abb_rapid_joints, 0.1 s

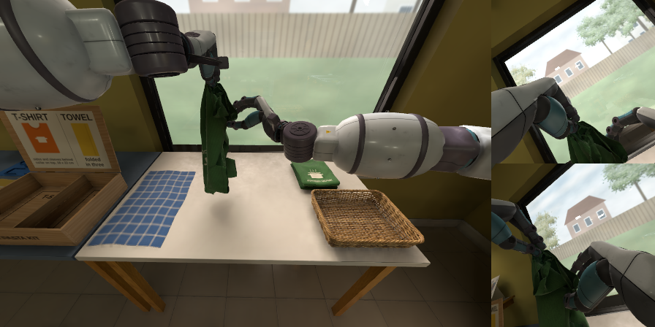R joints -56 133 80 117 -15 -36 161, 788 41 392, 39 87 -30, 84 -20 50, 46, tips 22 25 153, 30 91 155, 6 92 154. L joints 143 49 -94 123 31 -69 83, 779 95 512, 70 -7 -71, -70 6 -71, 0, tips 16 -46 153, 29 -61 154, 5 -65 155. Torso joints 412. Base. Head 0 35. Camera 233 0 581, 82 0 -57, 0 -100 0
T_ROB_R: MoveAbsJ [-55.9,132.9,80.4,117.3,-15.4,-36.2,161.1], vmax, fine, tool0;
T_ROB_R: g_MoveTo 46.3;
T_ROB_R: Set_thumb [21.6,24.7,153.2];
T_ROB_R: Set_index [29.8,91.0,154.7];
T_ROB_R: Set_middle [6.0,91.6,154.2];
T_ROB_L: MoveAbsJ [143.4,49.3,-94.2,123.0,30.8,-69.2,83.4], vmax, fine, tool0;
T_ROB_L: g_MoveTo 0.0;
T_ROB_L: Set_thumb [16.4,-45.8,153.0];
T_ROB_L: Set_index [28.9,-60.8,154.2];
T_ROB_L: Set_middle [4.9,-64.6,155.5];
Set_torso [411.8];
Set_base [0.0,0.0,0.0];
Set_head [0.0,34.9];

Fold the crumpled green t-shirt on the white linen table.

T_ROB_R: g_MoveTo 38.2;
T_ROB_R: Set_thumb [21.5,28.0,153.2];
T_ROB_R: Set_index [29.8,86.0,154.7];
T_ROB_R: Set_middle [6.0,86.6,154.2];
T_ROB_L: MoveAbsJ [143.5,49.3,-94.2,123.0,30.8,-69.3,83.4], vmax, fine, tool0;
T_ROB_L: Set_thumb [24.4,-73.6,142.3];
T_ROB_L: Set_index [28.5,-44.7,147.0];
T_ROB_L: Set_middle [6.5,-53.1,149.5];
Set_base [-0.1,0.1,0.0];
